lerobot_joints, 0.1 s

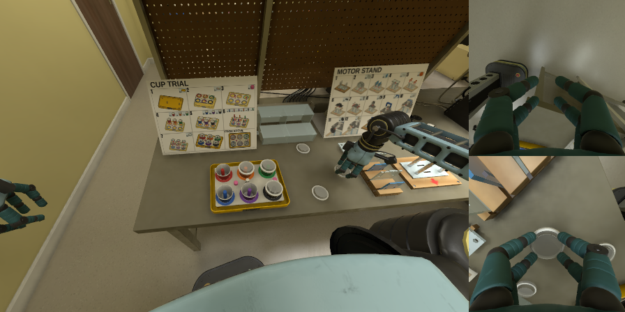R joints 98 107 -113 106 -97 76 51, 316 -532 49, 0 -1 -100, -64 77 -1, 31, tips 19 -23 131, 19 24 131, -19 24 131, -19 -24 131. L joints 75 86 -71 109 -90 94 32, 409 419 161, 0 0 -100, 98 17 0, 24, tips 19 20 131, 19 -20 131, -19 -20 131, -19 20 131. Torso joints 674. Base. Head -18 52. Camera 123 -24 567, 58 -19 -79, -31 -95 0
{"right_j1.pos": 98.2, "right_j2.pos": 106.7, "right_j3.pos": -112.6, "right_j4.pos": 106.3, "right_j5.pos": -96.9, "right_j6.pos": 76.2, "right_j7.pos": 51.2, "right_grip.pos": 28, "right_thumb_x.pos": 19.0, "right_thumb_y.pos": -23.4, "right_thumb_z.pos": 130.9, "right_index_x.pos": 18.6, "right_index_y.pos": 23.8, "right_index_z.pos": 131.0, "right_middle_x.pos": -18.6, "right_middle_y.pos": 24.2, "right_middle_z.pos": 130.8, "right_ring_x.pos": -18.6, "right_ring_y.pos": -23.5, "right_ring_z.pos": 131.1, "left_j1.pos": 75.4, "left_j2.pos": 86.2, "left_j3.pos": -71.3, "left_j4.pos": 108.6, "left_j5.pos": -89.7, "left_j6.pos": 94.0, "left_j7.pos": 32.2, "left_grip.pos": 21, "left_thumb_x.pos": 18.6, "left_thumb_y.pos": 20.0, "left_thumb_z.pos": 131.1, "left_index_x.pos": 18.6, "left_index_y.pos": -19.9, "left_index_z.pos": 131.0, "left_middle_x.pos": -18.6, "left_middle_y.pos": -20.2, "left_middle_z.pos": 131.2, "left_ring_x.pos": -18.6, "left_ring_y.pos": 19.6, "left_ring_z.pos": 130.9, "t1.pos": 674.2, "forward.pos": 0.0, "left.pos": 0.0, "turn_left.pos": 0.0, "pan.pos": -18.1, "tilt.pos": 52.1}

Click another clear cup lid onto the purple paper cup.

{"right_j1.pos": 100.0, "right_j2.pos": 106.2, "right_j3.pos": -112.4, "right_j4.pos": 117.5, "right_j5.pos": -98.5, "right_j6.pos": 79.9, "right_j7.pos": 64.2, "right_grip.pos": 14, "right_thumb_x.pos": 18.9, "right_thumb_y.pos": -15.5, "right_thumb_z.pos": 128.9, "right_index_x.pos": 18.6, "right_index_y.pos": 11.0, "right_index_z.pos": 127.5, "right_middle_x.pos": -18.6, "right_middle_y.pos": 11.9, "right_middle_z.pos": 127.4, "right_ring_x.pos": -18.6, "right_ring_y.pos": -10.4, "right_ring_z.pos": 126.8, "left_j1.pos": 75.3, "left_j2.pos": 86.2, "left_j3.pos": -71.4, "left_j4.pos": 108.5, "left_j5.pos": -89.8, "left_j6.pos": 93.8, "left_j7.pos": 32.2, "left_grip.pos": 21, "left_thumb_x.pos": 18.6, "left_thumb_y.pos": 20.0, "left_thumb_z.pos": 131.0, "left_index_x.pos": 18.6, "left_index_y.pos": -20.0, "left_index_z.pos": 130.9, "left_middle_x.pos": -18.6, "left_middle_y.pos": -19.9, "left_middle_z.pos": 130.8, "left_ring_x.pos": -18.6, "left_ring_y.pos": 19.6, "left_ring_z.pos": 130.6, "t1.pos": 675.4, "forward.pos": -0.1, "left.pos": 0.0, "turn_left.pos": 0.0, "pan.pos": -18.1, "tilt.pos": 52.1}
